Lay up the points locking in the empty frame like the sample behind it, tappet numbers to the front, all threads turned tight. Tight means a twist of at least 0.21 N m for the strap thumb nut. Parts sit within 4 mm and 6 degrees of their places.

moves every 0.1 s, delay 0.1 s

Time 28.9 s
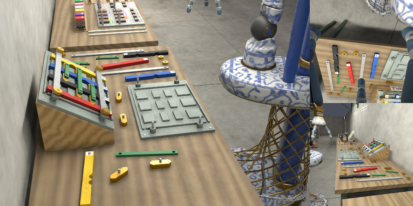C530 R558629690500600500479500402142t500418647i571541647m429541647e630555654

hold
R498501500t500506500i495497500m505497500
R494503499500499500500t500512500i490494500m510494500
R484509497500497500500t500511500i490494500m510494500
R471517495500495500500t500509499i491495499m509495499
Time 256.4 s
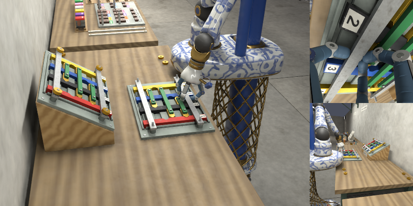C530 R526690581471595496406470483016t500471631i508506632m495506633e581565616

R501498500t500499504i501500499m498500499
R502495500t500492510i509504499m490504499
R502493501t500489510i517508499m483507499
R502492501i518509500m479509499e501494506
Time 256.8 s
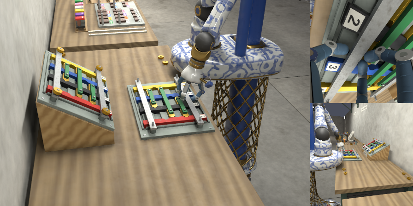C530 R526689581470595496406470483031t500465641i516510631m486510632e582564618

R502493500t500490504i510505501m487506501e500494506
R502493500m495503501e500495506
R502493500t500499500i500500501e500496506
R501495500t500503498e499497504
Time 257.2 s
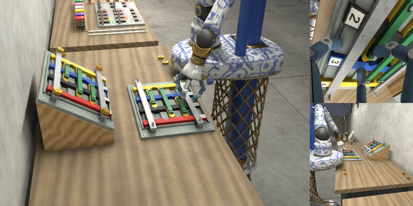C530 R527686581470595496406470483054t500456645i526515632m474515632e582562621

R500498500t500505496e499498501
Rt500502497e500499500
Rt500504495
Rt500505495
Rt500505494
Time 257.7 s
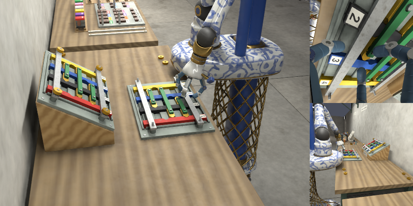C530 R527685581470595496406470483048t500463638i526515632m474516632e582562621

Rt500504495e495497501
Rt500504497e491496501
R499498500t500504498
R500496500e497496503
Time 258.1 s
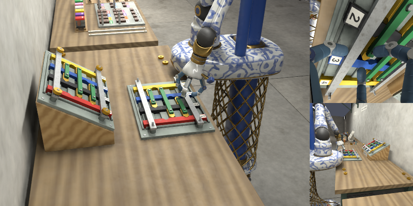C530 R527685581471595496406470483045t500469633i526515632m474516632e579561621

R500494500e499496504
R500494501e500497504
R500495500e501498503
R500498500e501499501
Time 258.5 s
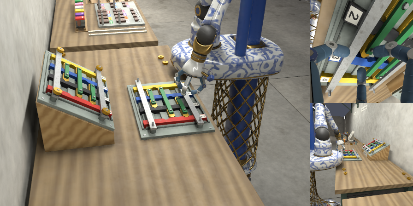C530 R527683582471595496406470483044t500470632i526515632m474516632e579559623

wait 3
Rm500500501
Rt500494506i505503506m495503506
Rt500482513i519511514m481511514
Rt500465514i530518514m470517514
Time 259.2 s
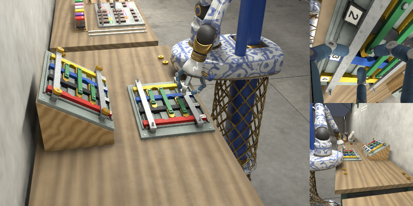C530 R527683581471595496406470483060t500463640i533519640m467520640e579559623

Rt500457508i534520508m466519508
Rt500468501
Rt500483498i515509498m485509498
Ri507504498
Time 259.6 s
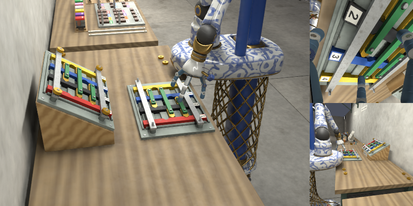C530 R527683581471595496406470483141t500420647i567539648m433539648e579559623

Rm496502499
hold
Re496498501
R500499500500500501500e492497502
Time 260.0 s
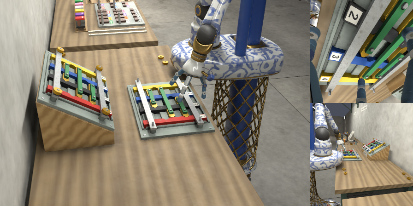C530 R527683581470595496406470483142t500418647i570541647m429541647e579559623

R499498501t500505500i497498500m503498500e491496503
R496493503500501500500t500510500i492495500m508495500
R490487508500503500500t500511500i490494500m510494500e491490510
R479480518500507501500t500510500i490494500m509495500e487485517
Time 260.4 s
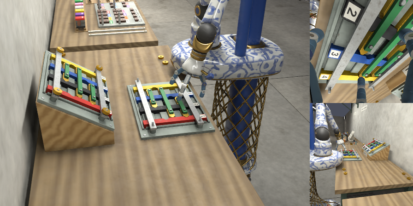C530 R525680583470595496406470485129t500427647i563536647m437536647e575556626

R468479527499510501500t500507500i490494500m509495500e485485519
R461486532499512501500t500506500i490494500m509495500
R458495535499514502500t500505500i490494500m509495500
R457499536499515502500t500506500i490494500m509495500
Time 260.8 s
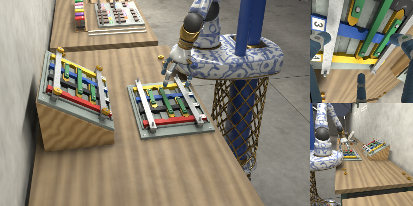C530 R510674596468595500405468502105t500436647i550529647m448530647e567551632

R456499536499514502500t500507500i490494500m509495500
R456500536499514503500t500508500i490494500m509495500
R457500536499514503500t500508500i490494500m510495500
R457500535498514503500t500509500i489494500m510494500
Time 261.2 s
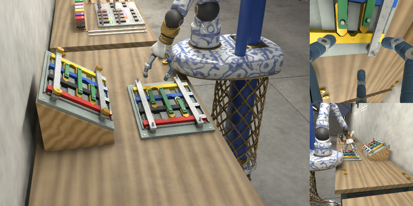C530 R493674611466594504408466520084t500444647i540523647m457525647e560550632

R456500535498514503500t500509500i489494500m510494500
R456500536498514504500t500509500i489494500m511493500
R457499536498514504500t500511500i489494500m511493500
R457499536498514504500t500512499i489494499m512493499
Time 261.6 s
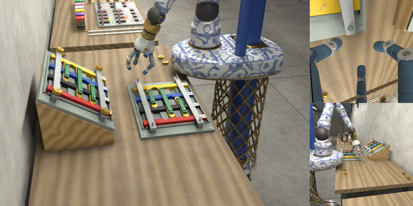C530 R472673628463593509417463542054t500458647i525515647m472516647e545551632

R457500536498513504500t500513499i490494499m512493499
R456500536498513504500t500513500i495497500m510495500
R456499536498514504500t500512500i496498500m505498500
R457499536498514504500t500512500m503498500
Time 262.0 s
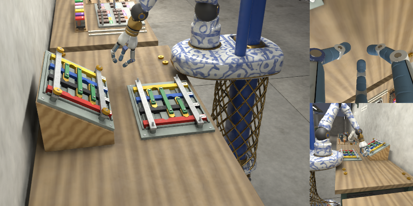C530 R453673645461591514430461559027t500474647i517510647m483510647e531554634

R457499536497513504500t500504498i493496497m507496497
R457500536497513505500t500499500i500499500m501499500
R457500536497513505500t500501500i501500500m501500500
R457499535497513505500t500509497i492495496m509495495
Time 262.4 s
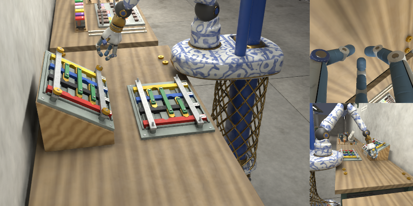C530 R435673661459589518445460574020t500478646i514508646m486508646e516559639

R457499536497513505500t500517493i482490489m519489488
R457500536497513505500t500500501i502502501m497502501
R457500536497513506500t500495504
R457499535497513506500i508506505m491506505
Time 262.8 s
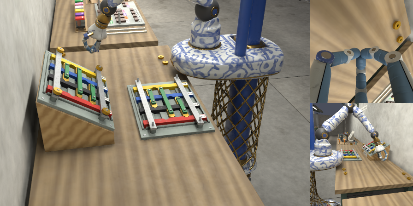C530 R416673677457587523464460585011t500484645i511506644m489506644e503566645

R457499535497513506500
R457499536497513506500
R457500536497512506500
R457500535496512507500
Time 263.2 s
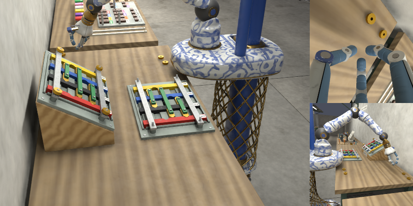C530 R400673691456585527482462591018t500482647i515509647m485508646e494574649

R457500535496512507500
R456501536497512507500
R457506535497512507500
R461518532497511507500
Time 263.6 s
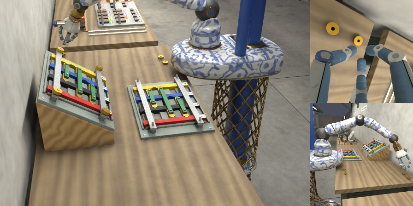C530 R379674709453583531505467594019t500482647i515509647m485508647e479594661

R468526527497509506500
R479523516498505504500
R489514507499502503500
R496506501500501502500
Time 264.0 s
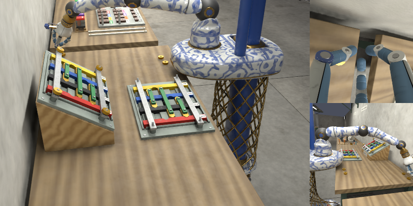C530 R369683717452581533515471594019t500482647i515509647m485508647e474612671

hold
hold
hold
R502504498
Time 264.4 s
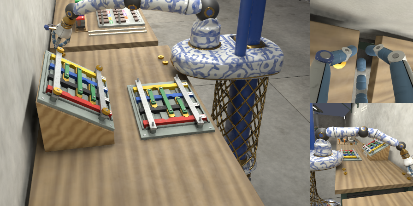C530 R369684717451581534516470594019t500482647i515509647m485508647e474612671

R503509497
R503511497
R503512499
R502512499
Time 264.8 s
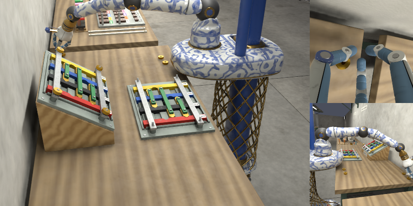C530 R370688716451581534516470594019t500482647i515509647m485508647e474613670

R500512500
R500511500
R501508500
R501504499
